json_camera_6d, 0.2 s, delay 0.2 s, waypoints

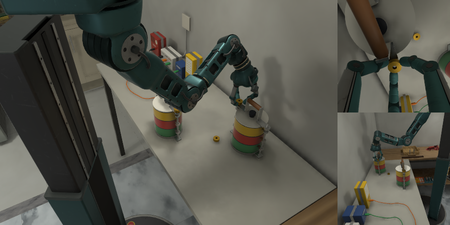R 285 -48 1068, 3 76 65, -94 -19 27, 26, tips 0 -20 151, 19 11 151, -19 11 151. Base. Camera 860, -4 -75 -66
{"arm": {"position": [0.285, -0.048, 1.068], "rotation": [-0.330, 0.627, -0.706, -0.943, -0.192, 0.271], "gripper": 0.026, "thumb": [0.000, -0.020, 0.151], "index": [0.019, 0.011, 0.151], "middle": [-0.019, 0.011, 0.151]}, "base": [0.000, 0.000, 0.000]}

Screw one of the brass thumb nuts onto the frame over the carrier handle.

{"arm": {"position": [0.284, -0.048, 1.067], "rotation": [0.445, 0.578, -0.684, -0.895, 0.319, -0.313], "gripper": 0.027, "thumb": [0.000, -0.019, 0.153], "index": [0.021, 0.012, 0.152], "middle": [-0.020, 0.012, 0.153]}, "base": [0.000, 0.000, 0.000]}
